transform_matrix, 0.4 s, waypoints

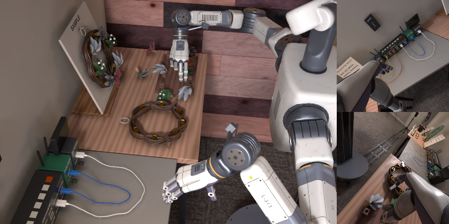R 461 -351 136, -5 -6 -100, -4 100 -6, 90, tips 15 -5 124, 24 99 126, 6 99 125, -10 40 66, -21 39 60. L 380 402 285, 0 0 -100, -100 0 0, 96, tips 15 12 123, 21 -106 124, 4 -106 125, -13 -107 122, -28 -104 102. Base. Camera 371 1054 1141, 8 -75 -66, -99 -12 1
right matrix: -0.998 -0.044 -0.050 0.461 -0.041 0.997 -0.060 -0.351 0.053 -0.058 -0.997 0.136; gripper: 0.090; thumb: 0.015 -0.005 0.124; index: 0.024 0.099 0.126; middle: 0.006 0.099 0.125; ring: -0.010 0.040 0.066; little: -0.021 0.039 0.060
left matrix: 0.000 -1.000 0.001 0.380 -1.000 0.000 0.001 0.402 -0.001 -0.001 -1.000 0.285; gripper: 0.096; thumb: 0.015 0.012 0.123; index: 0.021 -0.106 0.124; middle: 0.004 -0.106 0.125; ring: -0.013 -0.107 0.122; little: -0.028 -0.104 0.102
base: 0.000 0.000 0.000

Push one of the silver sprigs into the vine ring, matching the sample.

right matrix: -0.858 -0.509 -0.072 0.461 -0.503 0.860 -0.081 -0.349 0.103 -0.034 -0.994 0.097; gripper: 0.072; thumb: 0.015 0.004 0.125; index: 0.024 0.094 0.126; middle: 0.006 0.092 0.125; little: -0.021 0.039 0.059
left matrix: 0.000 -1.000 0.000 0.381 -1.000 0.000 0.001 0.403 -0.001 0.000 -1.000 0.284
